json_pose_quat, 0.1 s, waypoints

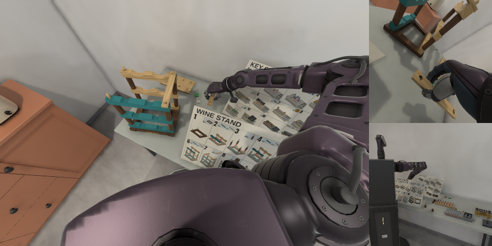R 483 -253 119, 10 -7 -99, 56 83 0, 19, tips 13 23 104, 19 55 105, 6 56 105, -8 34 48, -18 34 43. Base. Camera 112 -18 642, 44 -10 -89, -23 -97 0
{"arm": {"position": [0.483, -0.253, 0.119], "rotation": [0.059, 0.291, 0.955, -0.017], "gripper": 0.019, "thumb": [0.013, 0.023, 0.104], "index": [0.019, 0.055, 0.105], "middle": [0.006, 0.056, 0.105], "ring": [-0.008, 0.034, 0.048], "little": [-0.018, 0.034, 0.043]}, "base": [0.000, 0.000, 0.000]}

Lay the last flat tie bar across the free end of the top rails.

{"arm": {"position": [0.480, -0.204, 0.190], "rotation": [0.061, 0.278, 0.958, -0.020], "gripper": 0.005, "thumb": [0.014, 0.037, 0.100], "index": [0.019, 0.048, 0.103], "middle": [0.005, 0.049, 0.103], "little": [-0.018, 0.034, 0.044]}}
